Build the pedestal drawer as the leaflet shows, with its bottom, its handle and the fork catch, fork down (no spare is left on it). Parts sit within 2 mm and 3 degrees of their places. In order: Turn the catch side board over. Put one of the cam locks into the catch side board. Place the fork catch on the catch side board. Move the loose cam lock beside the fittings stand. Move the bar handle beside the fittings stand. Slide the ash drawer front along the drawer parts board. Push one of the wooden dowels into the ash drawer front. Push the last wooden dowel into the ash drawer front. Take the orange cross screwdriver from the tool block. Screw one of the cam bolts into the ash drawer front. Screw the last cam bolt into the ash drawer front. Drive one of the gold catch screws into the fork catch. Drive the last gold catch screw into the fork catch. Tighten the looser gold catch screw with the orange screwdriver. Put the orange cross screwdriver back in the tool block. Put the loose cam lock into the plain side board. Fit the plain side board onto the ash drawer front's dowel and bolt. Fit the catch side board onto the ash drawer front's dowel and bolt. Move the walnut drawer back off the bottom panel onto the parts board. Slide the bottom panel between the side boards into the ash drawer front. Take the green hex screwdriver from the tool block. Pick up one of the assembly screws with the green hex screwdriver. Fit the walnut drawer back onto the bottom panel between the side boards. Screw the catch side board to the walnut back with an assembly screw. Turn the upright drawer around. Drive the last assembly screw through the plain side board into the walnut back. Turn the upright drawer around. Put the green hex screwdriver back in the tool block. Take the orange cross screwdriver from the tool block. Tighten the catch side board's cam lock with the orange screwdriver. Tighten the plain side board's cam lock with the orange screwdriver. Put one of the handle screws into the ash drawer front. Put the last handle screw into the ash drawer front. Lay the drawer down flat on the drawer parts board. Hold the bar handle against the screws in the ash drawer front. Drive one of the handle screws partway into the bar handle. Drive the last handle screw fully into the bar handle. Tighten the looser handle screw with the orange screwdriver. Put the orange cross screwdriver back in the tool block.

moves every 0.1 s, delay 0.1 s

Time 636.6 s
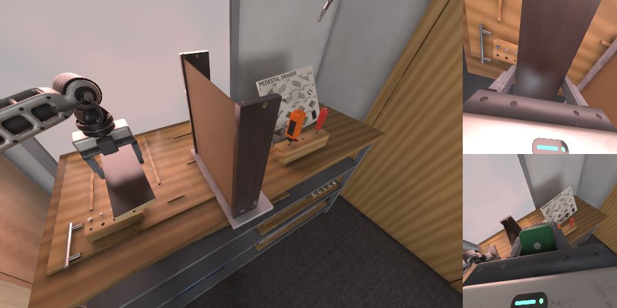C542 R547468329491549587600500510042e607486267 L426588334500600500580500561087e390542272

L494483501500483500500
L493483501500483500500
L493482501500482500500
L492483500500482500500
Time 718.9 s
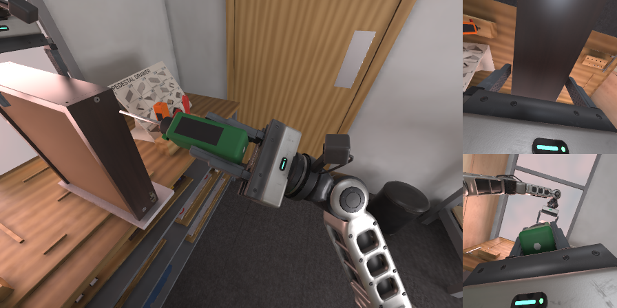C542 R490534299409464519536450579042e572604246 L399537342496600502461500408110e398498270

L501478500
L501473500
L501476499
L501484499
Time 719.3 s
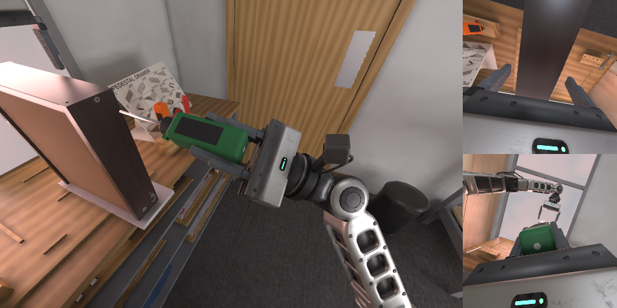C542 R490534299409464519536450579042e572604246 L399528342496600502461500408110e401496272

L500492500
L500497500
hold
hold
R502500502498498499500 L501494499
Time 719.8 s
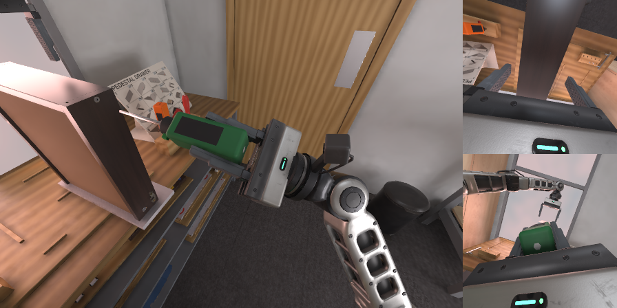C542 R490534299409464519536450579042e572604246 L399525342496600502461500408110e403494273

R505501505495497497500 L502487498501501499500
R510502509492495495500 L508482493e503490494
R513503512490492493500 L514482486501500498500e498488487
R515504513488491492500 L522487478501500498500
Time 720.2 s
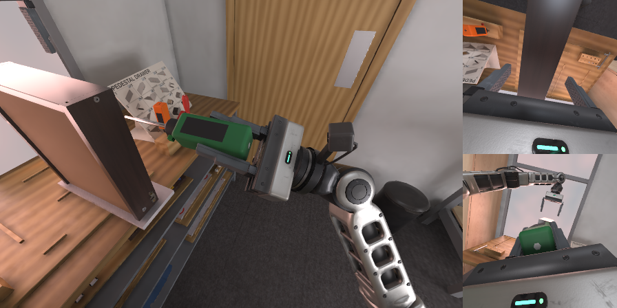C542 R493535302406471516528456585042e578601254 L402519339498600503460502408110e404490270

R515504514487491491500 L528495471
R515504514487492491500 L532498467500501499500
R515504514488493491500 L534499466
R515505514487494491500 L534500466500500499500
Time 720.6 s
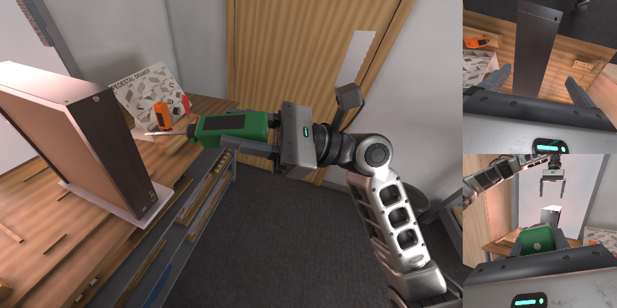C542 R499537307401485508512469594042e584595262 L412517329499600504460503408110e398488261

R516505515487496489500 L533500466
R516505515487497488500 L533500466499500500500
R516505514488497488500 L533500467498500501500
R516505514488498488500 L529499470498499501500e502491490
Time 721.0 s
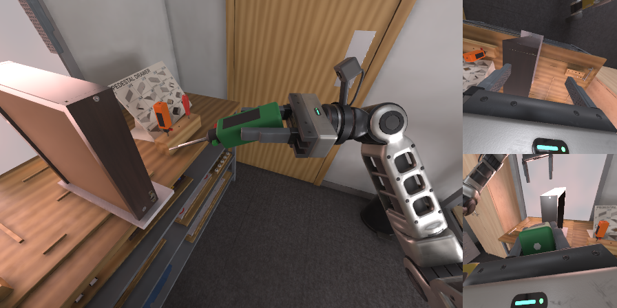C542 R507540314400505501501490599042e594585272 L429517312499600504460503409110e393486252

R516505514487498488500 L525497474499499501500
R516505514487499488500 L517495481499499501500
R516505515488501488500 L510495490499500501500
R516504515489503487500
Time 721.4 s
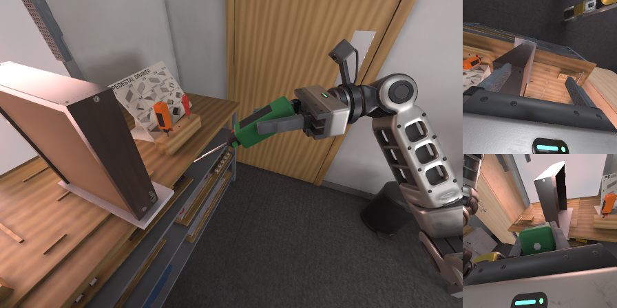C542 R514542320402522496498507600042e598577277 L438516302497600503461501408110e394484249

R517504515489504487500
R517505515489505487500 L500500499
R517505514490505487500
R517505514490505487500
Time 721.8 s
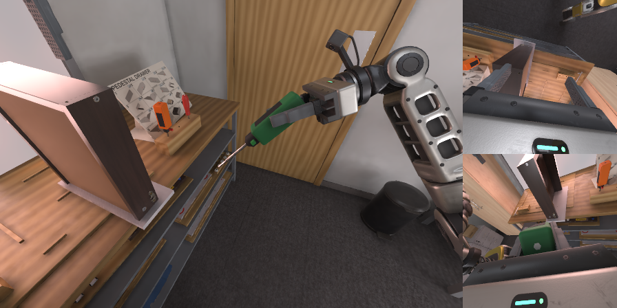C542 R521544327409540496506524597042e602568282 L439515302496600502461500408110e395483249

R516504515490506487500
R516504515490508487500
R517504514491509488500
R517504514492510488500
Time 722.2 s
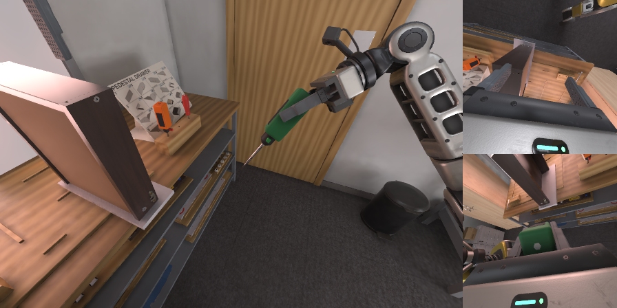C542 R528547333418557496522536591042e603560286 L439515301496600502461500408110e395483249

R516503514492511488500
R516503514493512488500
R516503514493512488500
R517503514493511489500
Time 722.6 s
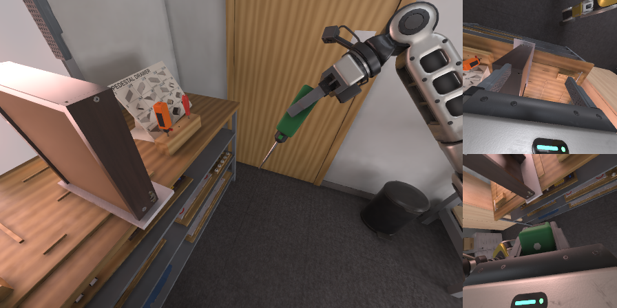C542 R537549340432573502546541579042e603552290 L439515301496600502461500408110e395483249

R516503514493511489500
R516503514494513489500
R515503513495514490500e501486503
R515502513496515491500e504483501
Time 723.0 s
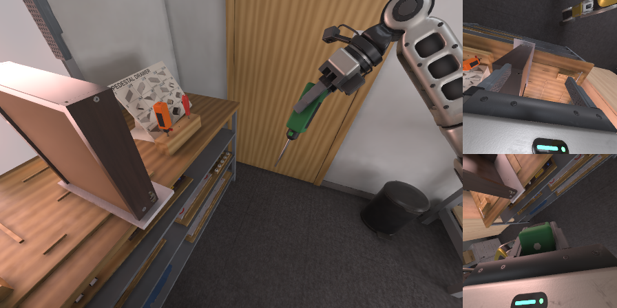C542 R543551346444583504564539566042e602547292 L439515301496600502461500408110e395483249

R516502513497515491500e503485501
R515502513497515491500
R515502513497515491500
R515501512497515491500e497489504
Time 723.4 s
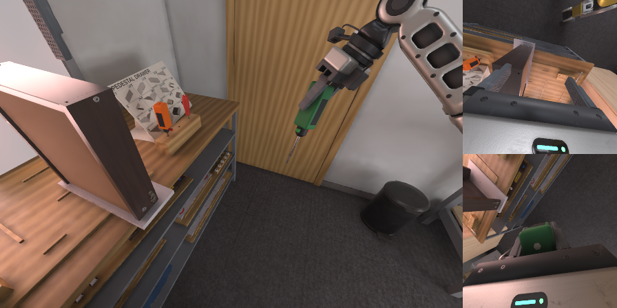C542 R550552352458590511582532547042e603542293 L439515301496600502461500408110e395483249

R515502512496515492500e499484503
R515501512497516492500
R515501512499517493500
R513501512500517494500
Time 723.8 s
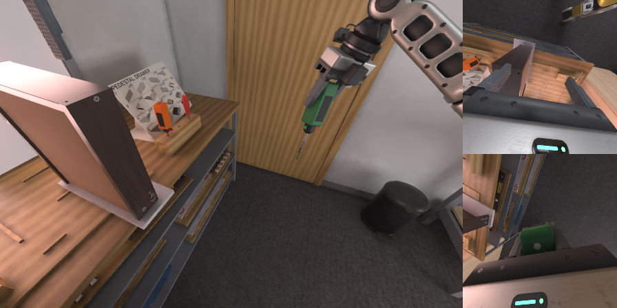C542 R557553358475596515595521521042e602535295 L439515301496600502461500408110e395483249

R514501512500517494500
R514501512500517494500
R514501511500517494500
R514501511500517494500
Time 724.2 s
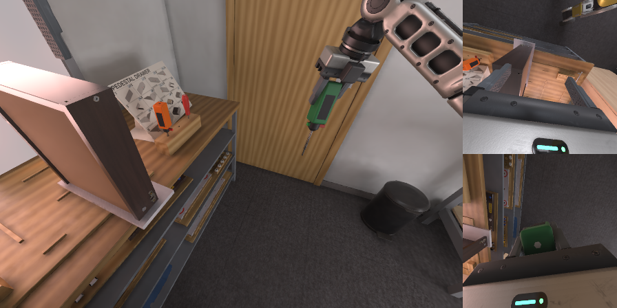C542 R563554363487597519599513499042e600534296 L439515301496600502461500408110e395483249

R514501511500517495500
R513501511500517495500
R513500511500517494500
R513500510501517495500 L499500500
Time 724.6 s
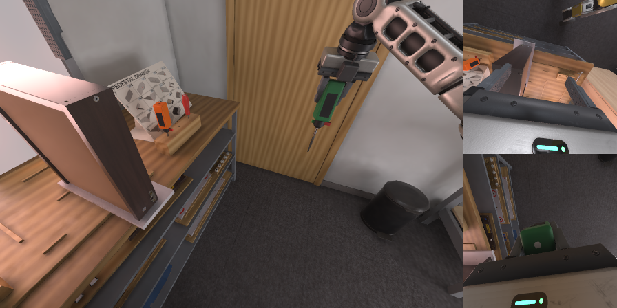C542 R570555368502598520595504470042e596532299 L439515301496600502461500408110e395483249

R513501510502518496500
R514500510503518496500
R512500510503517496500
R512500510503517497500
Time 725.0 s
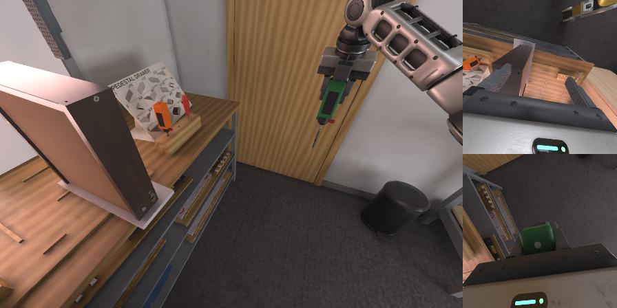C542 R575556372513597521585499448042e594531300 L439515302496600502461500408110e395483249

R512500510503518497500
R512500510503518497500
R512500510504517497500
R512500510504517497500
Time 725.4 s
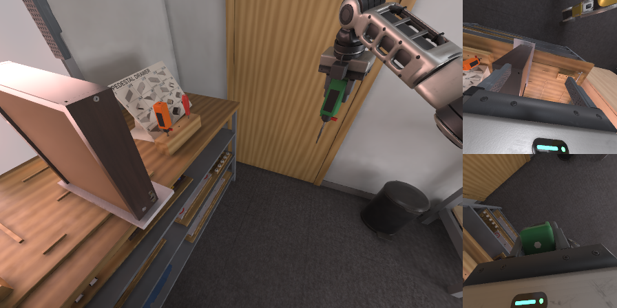C542 R581556377524595520568498427042e590530302 L439515302496600502461500408110e395483249

R511500508503516497500
R508500506502512498500
R505499504501508499500
R503499502501504499500
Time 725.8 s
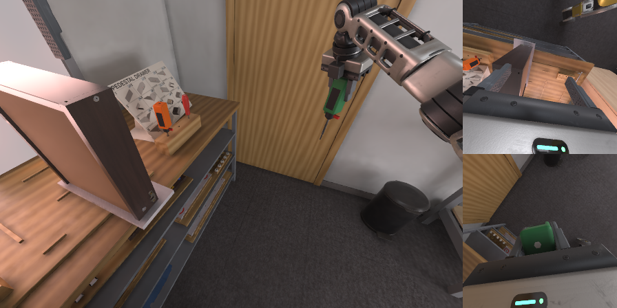C542 R585557381532593518549500413042e585528304 L439515302496600502461500408110e395483249

hold
hold
hold
B500500501
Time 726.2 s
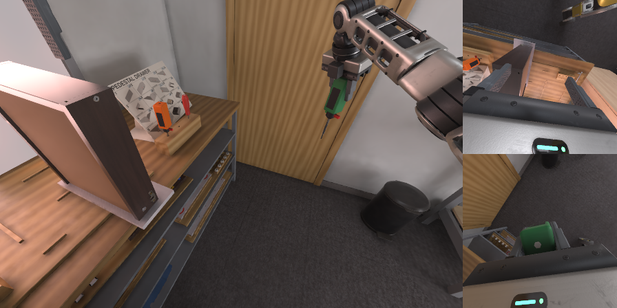C542 R586557381533593517546500411042e584528305 L439515302496600502461500408110e395483249

B500500509
B500500523
R497498500 B500500540
L498500499 B500500553
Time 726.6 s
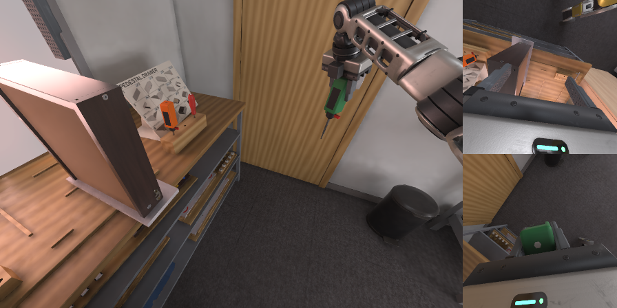C542 R586557381533593517546500411042e585528304 L439515301496600502461500408110e395483251

R497498500 L498500499500499500500 B500500562
B500500566
B500500566
R500498500500499500500 B500500561
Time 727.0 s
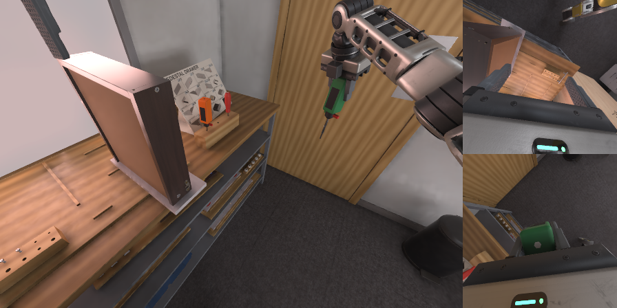C542 R585557381533593517546500411042e585528303 L438515301496600502461500408110e396483252

B500500552
R501499499500500500500 B500500539
B500500524
R502500499 B502500509
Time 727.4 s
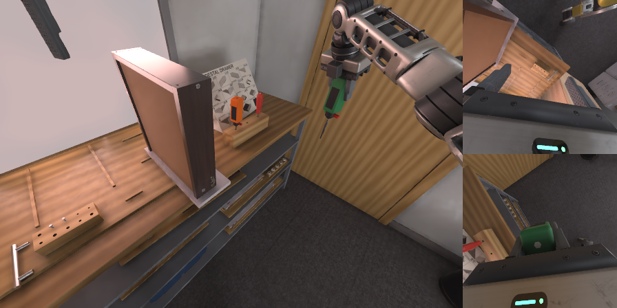C542 R586557381533593517547499412042e583528305 L438515301496600502461500408110e395483249

R502499499 L502500500500501500500 B510500500
B524500498
L500501503 B538500500
B549500501
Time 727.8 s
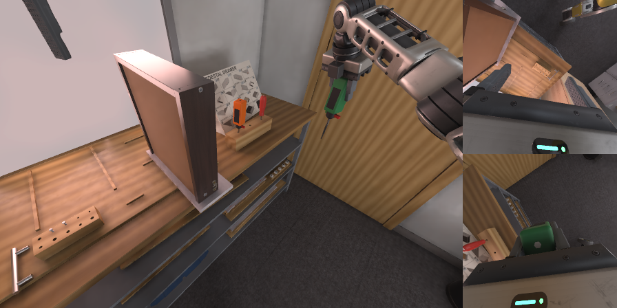C541 R586557381533593517547500412042e584528305 L439515301496600502461501408110e395483250

B556500501
B558500500
R500499500 B555500500
B548500500
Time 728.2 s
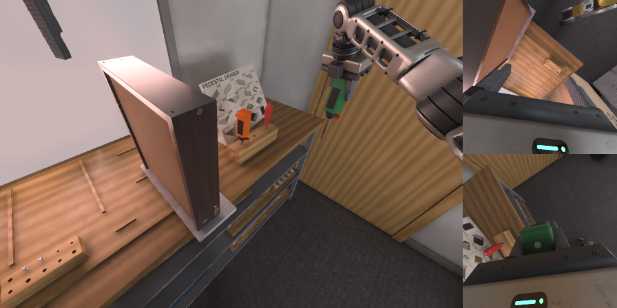C542 R586557381533593517547499412042e584528302 L439515302496600502461500408110e395483246

B538500501
B525500501
B511500501
B501500508
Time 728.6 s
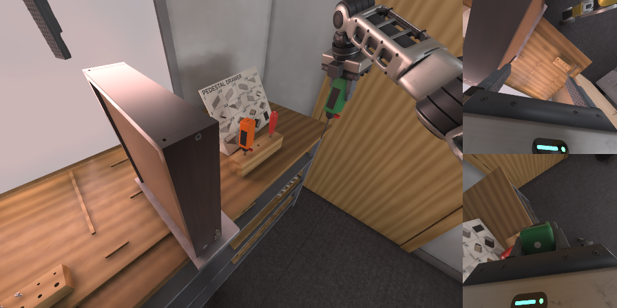C542 R586557381533593517547499412042e583528304 L439515302496600501461500408110e395483249

B498500523
R498498499 B499500540
L498501500 B500500554
R497499501 L498500500500499500500 B501500561
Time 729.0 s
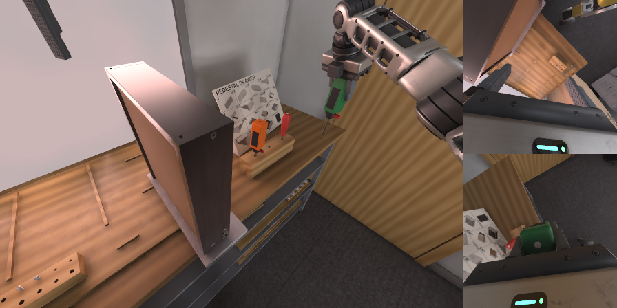C542 R586557381533593517547500412042e583528305 L439515301496600502461500408110e395483249

B501500563
R500498500 B500500559
B500500550
R501499499 B500500536
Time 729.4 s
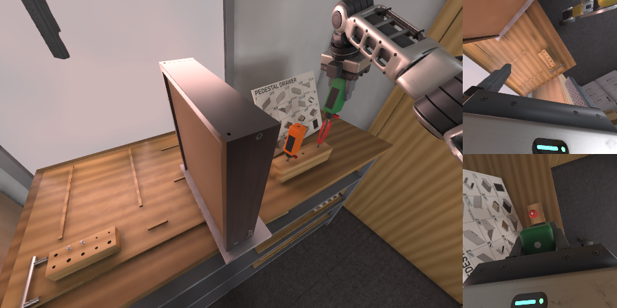C542 R586557382533593517547499412042e585528304 L439515301496600502461500408110e396483251

B500500519
R502500499 L501500500
R502499499
R501499499 L501500500
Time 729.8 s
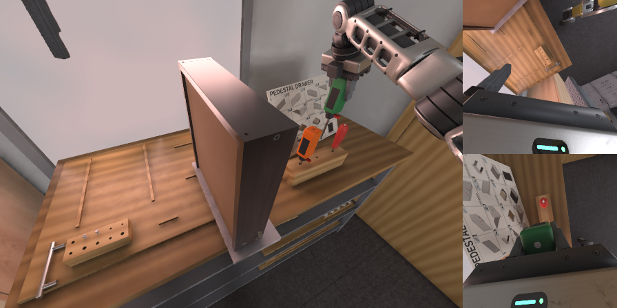C542 R586557381533593517547500412042e583528305 L439515301496600502461500408110e395483249

L500500500500501500500
hold
L500500500500500500500
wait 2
R500500500
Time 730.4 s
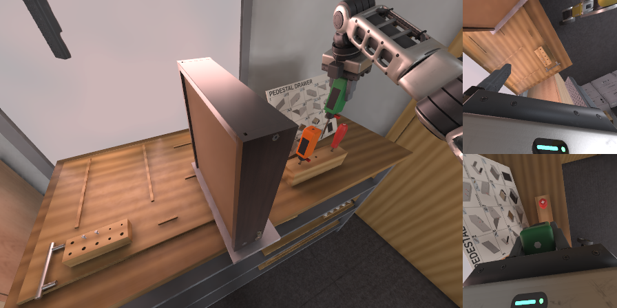C542 R586557381533593517547500412042e584528305 L439515302496600502461500408110e395483249

R501505499500498500500
R502512498500495500500
R503521498500492500500
R503528498500492500500
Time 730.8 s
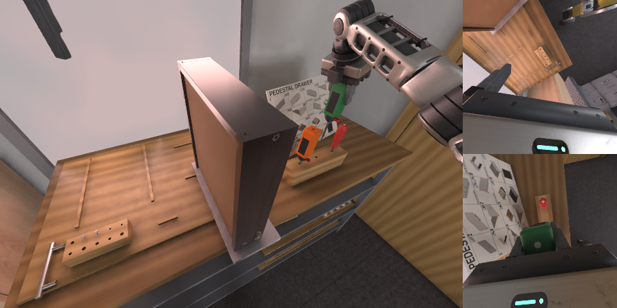C542 R587561381532593519551500414042e586530304 L439515302496600502461500408110e395483249

R502528498500494500500
R501523499500496500500
R501516499
R500510499
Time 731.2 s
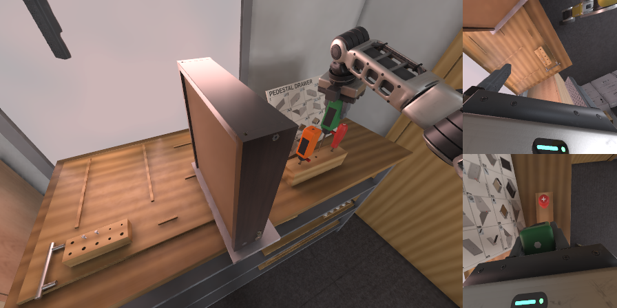C542 R588573380531593521558499419042e591538301 L439515302496600502461500408110e395483249

hold
hold
R500498500
hold
R500499500
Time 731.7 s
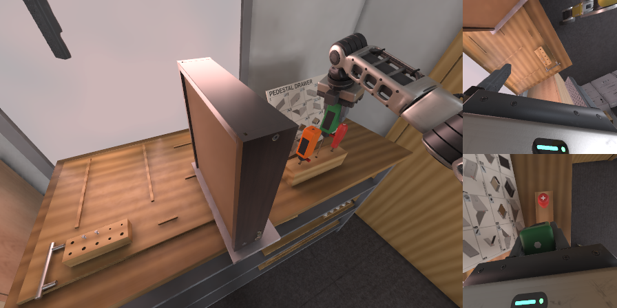C542 R588575380531593521558499419042e591539301 L439515302496600502461500408110e395483249

R500500499500500501500
R501502497
R501505497500500501500
R500507497499500501500
R500509498499500501500
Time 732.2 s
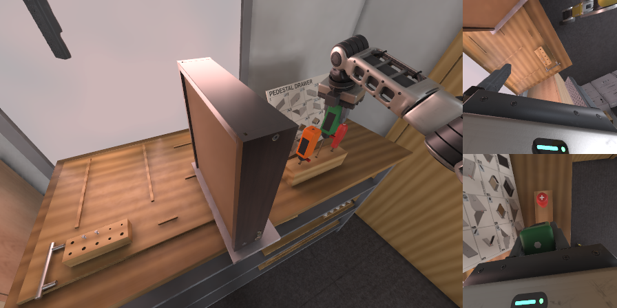C542 R588576379530593521558500419042e592540300 L439515302496600502461500408110e395483249

R500509499
R500507500
R499505500
R499504500
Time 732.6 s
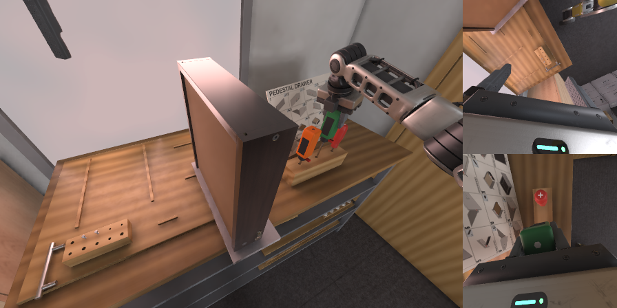C542 R588580379529594521558500419042e593542300 L439515302496600502461500408110e395483249

R499503500
R500503499
R500502499
R501501500
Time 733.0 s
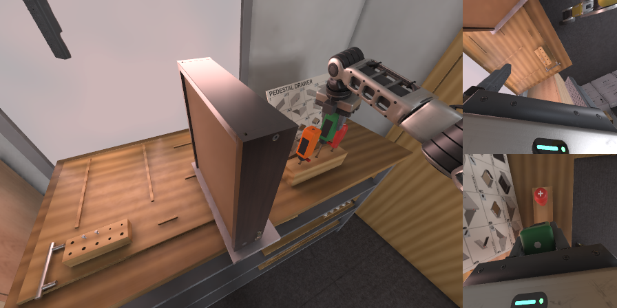C542 R588582379529594520558500419042e593543300 L439515302496600502461500408110e395483249

R500501502
R499502500
R498502498
hold
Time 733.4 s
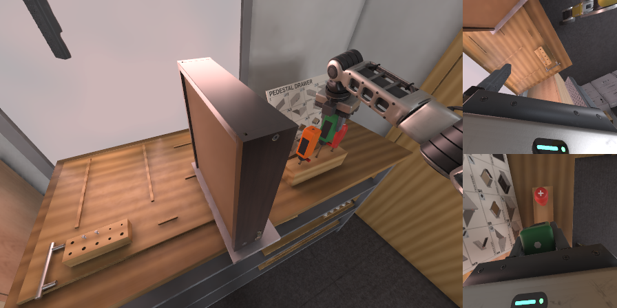C542 R588584379529594521558500419042e593544299 L439515302496600502461500408110e395483249

hold
hold
R500501499
R500504500
R500509500
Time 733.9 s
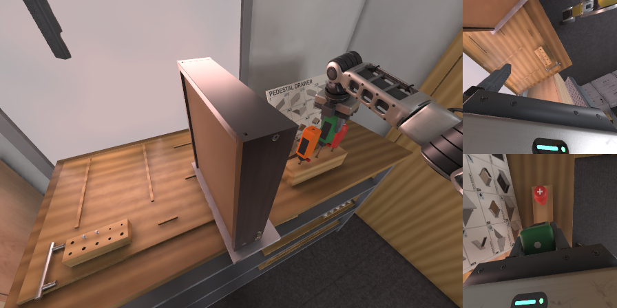C542 R588584379529594521558500419042e593544299 L439515302496600502461500408110e395483249

R500513500
R500513501
R500512500
R500509500
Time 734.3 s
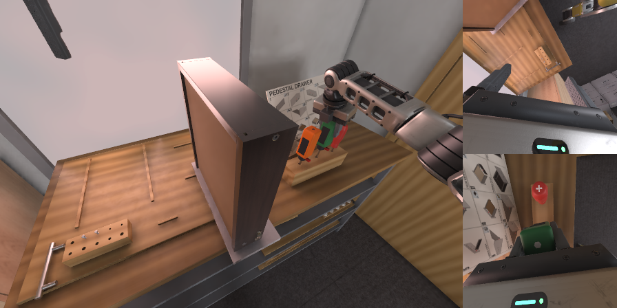C542 R588590379529594520558500419042e593546299 L439515302496600502461500408110e395483249

R501506500
R501503500e502498499
R500502500
hold
